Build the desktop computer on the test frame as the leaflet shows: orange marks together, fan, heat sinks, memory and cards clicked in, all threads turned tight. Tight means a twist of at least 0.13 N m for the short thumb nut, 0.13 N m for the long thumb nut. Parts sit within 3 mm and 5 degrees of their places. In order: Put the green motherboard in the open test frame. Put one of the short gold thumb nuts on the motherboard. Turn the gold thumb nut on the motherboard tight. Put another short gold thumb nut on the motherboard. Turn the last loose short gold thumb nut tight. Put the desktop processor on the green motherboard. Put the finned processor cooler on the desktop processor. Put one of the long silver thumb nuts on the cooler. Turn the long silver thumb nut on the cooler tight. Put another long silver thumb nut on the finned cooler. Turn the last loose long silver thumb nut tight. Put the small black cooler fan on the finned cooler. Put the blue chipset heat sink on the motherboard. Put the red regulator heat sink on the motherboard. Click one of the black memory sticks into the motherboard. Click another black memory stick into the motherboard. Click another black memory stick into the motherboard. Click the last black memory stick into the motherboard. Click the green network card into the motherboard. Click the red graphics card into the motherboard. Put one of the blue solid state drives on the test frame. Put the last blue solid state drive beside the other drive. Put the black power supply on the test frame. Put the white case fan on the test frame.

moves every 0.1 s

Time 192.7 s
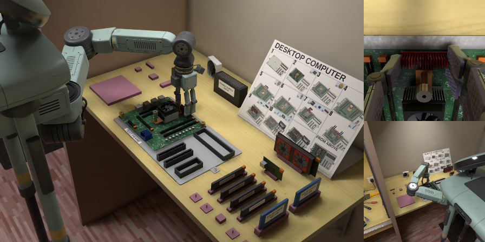C537 R504716568500600500559500419059e415661581

R500505500
R500507500
R500510500
R500512500
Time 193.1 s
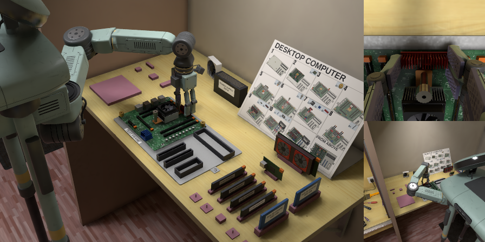C537 R504716568500600500559500419059e415661581

R500514500
hold
hold
R500510500
R500507500
